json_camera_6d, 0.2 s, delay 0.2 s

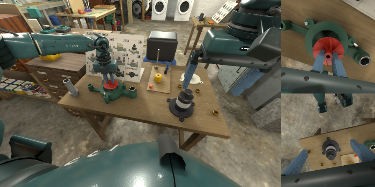R 178 -17 262, 0 68 73, -98 -15 14, 110. L -175 -70 588, -1 70 72, 100 2 -1, 20. Base. Head 12 47. Camera 487, 0 -68 -73
{"right": {"position": [0.178, -0.017, 0.262], "rotation": [-0.212, 0.712, -0.670, -0.977, -0.155, 0.145], "gripper": 0.110}, "left": {"position": [-0.175, -0.070, 0.588], "rotation": [0.019, -0.717, 0.697, 1.000, 0.018, -0.009], "gripper": 0.020}, "base": [0.000, 0.000, 0.000], "head": [0.212, 0.817]}

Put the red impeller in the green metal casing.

{"right": {"position": [0.178, -0.018, 0.262], "rotation": [-0.212, 0.712, -0.670, -0.977, -0.155, 0.145], "gripper": 0.110}, "left": {"position": [-0.182, -0.062, 0.605], "rotation": [0.004, -0.719, 0.695, 1.000, 0.012, 0.006], "gripper": 0.000}, "base": [0.000, 0.000, 0.000], "head": [0.212, 0.817]}
